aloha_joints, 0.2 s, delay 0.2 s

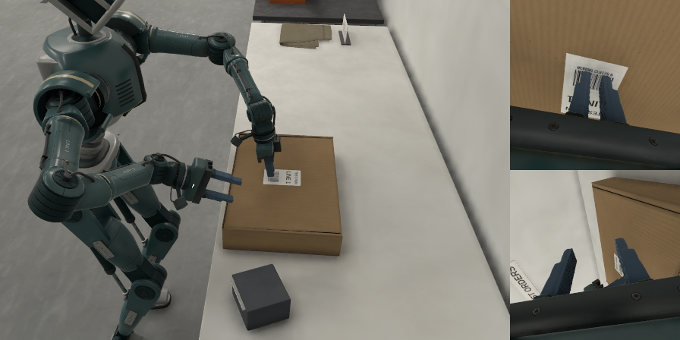R joints 99 77 -133 141 -15 -55 -168, 441 -250 1001, 92 14 -37, -37 -7 -93, 51. L joints 87 3 -104 69 83 -72 -112, 533 -31 901, 17 0 -99, 0 100 0, 13. Torso joints 427. Base. Camera 556 -1205 1811, -5 79 -61, 100 7 1
[1.514, 0.051, -1.814, 1.197, 1.442, -1.255, -1.951, 0.12, 1.731, 1.345, -2.327, 2.467, -0.260, -0.968, -2.934, 0.46, 0.427, 0.000, 0.000, 0.000]

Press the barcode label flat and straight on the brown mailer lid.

[1.513, 0.050, -1.814, 1.199, 1.440, -1.255, -1.948, 0.25, 1.731, 1.345, -2.327, 2.466, -0.260, -0.969, -2.933, 0.46, 0.427, 0.000, 0.000, 0.000]
